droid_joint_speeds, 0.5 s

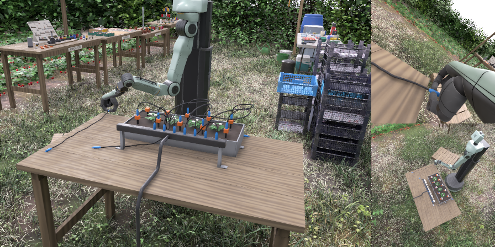R joints 34 12 102 -34 -91 53, 459 -388 766, 0 -5 -100, -8 -100 5, 0, tips 22 42 128, 26 66 130, 8 54 76, -13 51 67. Torso joints 564. Base. Camera 2197 656 1507, -89 -27 -38, -30 95 3

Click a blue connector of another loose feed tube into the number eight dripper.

[0.00, -0.01, -0.03, 0.01, 0.04, 0.03, 1.00, 0.000, 0.000, 0.000, 0.000, 0.000, 0.000, 0.000, 0.000, 0.000, 0.000, 0.000, 0.000, 0.000, 0.000, 0.000, 0.000]
